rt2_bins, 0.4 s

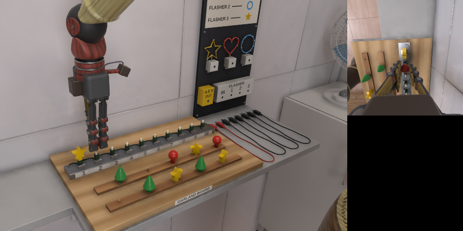R 585 420 98, 0 0 -100, 98 22 0, 22. Camera -124 525 518, 82 -36 -45, -38 -92 5

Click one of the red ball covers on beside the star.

0 128 128 121 128 128 128 231
